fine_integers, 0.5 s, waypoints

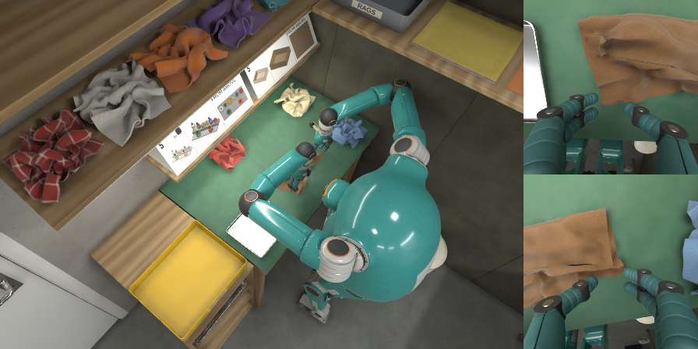R 365 -267 62, 1 1 -100, -20 -98 -1, 35, tips 0 -27 145, 12 25 147, -12 26 147. L 344 -74 65, 1 0 -100, -1 -100 0, 35, tips 0 27 145, 12 -25 147, -12 -25 146. Base. Camera 11 637 1422, 30 -41 -86, -79 -61 1
36461,-26713,6243,-31143,3079,-112,3486,0,-2659,14538,1152,2525,14704,-1152,2550,14692,34354,-7384,6463,-31368,94,-106,3491,0,2662,14521,1152,-2542,14684,-1152,-2538,14638,0,0,0

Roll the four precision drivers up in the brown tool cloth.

34960,-25552,2448,-31186,3557,32,3560,0,-2635,14534,1151,2521,14698,-1151,2493,14683,32644,-8932,2596,-31361,-1643,97,3582,0,2645,14517,1152,-2535,14677,-1152,-2566,14634,-7,4,0
